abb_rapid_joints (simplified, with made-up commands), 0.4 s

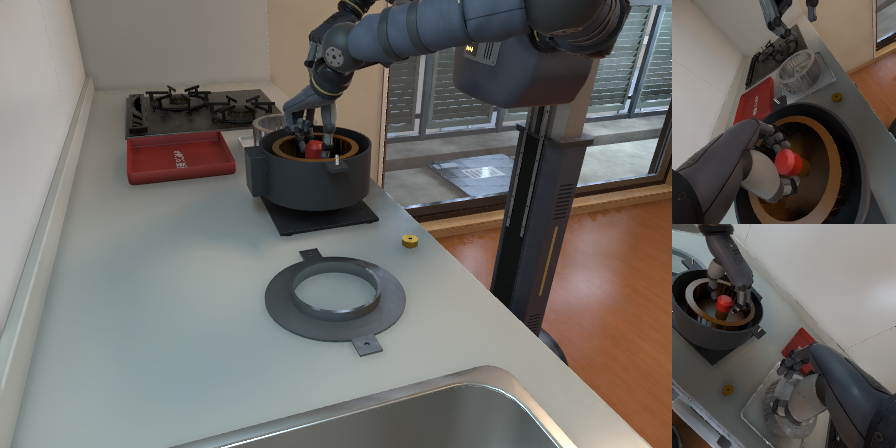R joints 119 50 -109 139 -112 70 -97, 417 -124 205, 0 0 -100, 98 22 0, 33, tips 15 23 124, 24 70 125, 7 71 126, -10 40 66, -22 39 60. L joints 106 43 -117 102 115 -38 -26, 519 99 126, 0 1 -100, -31 95 1, 42, tips 15 -18 124, 24 -75 125, 6 -75 126, -10 -40 66, -22 -40 59. Torso joints 695. Base. Camera 785 979 454, -29 -83 -47, -95 32 2
T_ROB_R: MoveAbsJ [119.2,49.7,-109.0,139.3,-112.4,70.4,-97.2], v10, fine, tool0;
T_ROB_R: g_MoveTo 32.5;
T_ROB_R: Set_thumb [15.0,23.1,124.1];
T_ROB_R: Set_index [23.9,70.2,125.0];
T_ROB_R: Set_middle [6.6,70.9,125.8];
T_ROB_R: Set_ring [-9.8,40.2,65.8];
T_ROB_R: Set_little [-21.7,38.8,59.7];
T_ROB_L: MoveAbsJ [106.3,42.5,-116.9,102.2,115.0,-38.0,-26.4], v10, fine, tool0;
T_ROB_L: g_MoveTo 41.6;
T_ROB_L: Set_thumb [15.2,-18.3,124.3];
T_ROB_L: Set_index [24.0,-74.8,125.4];
T_ROB_L: Set_middle [6.2,-75.0,125.7];
T_ROB_L: Set_ring [-9.6,-40.4,66.0];
T_ROB_L: Set_little [-21.7,-39.5,59.1];
Set_torso [694.6];
Set_base [0.0,0.0,0.0];

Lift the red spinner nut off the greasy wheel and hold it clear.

T_ROB_R: MoveAbsJ [119.1,49.9,-109.0,139.4,-112.5,70.3,-97.3], v10, fine, tool0;
T_ROB_R: g_MoveTo 32.8;
T_ROB_R: Set_thumb [15.2,22.8,124.1];
T_ROB_R: Set_middle [6.6,70.5,125.7];
T_ROB_R: Set_ring [-9.8,40.2,65.2];
T_ROB_R: Set_little [-21.0,39.5,58.8];
T_ROB_L: MoveAbsJ [95.2,34.6,-103.4,82.4,132.3,-69.1,-78.2], v200, fine, tool0;
T_ROB_L: g_MoveTo 41.8;
T_ROB_L: Set_thumb [15.4,-18.4,124.3];
T_ROB_L: Set_index [24.0,-74.7,125.3];
T_ROB_L: Set_ring [-9.6,-40.5,66.1];
T_ROB_L: Set_little [-21.6,-39.5,59.2];
Set_base [-0.1,0.0,0.0];
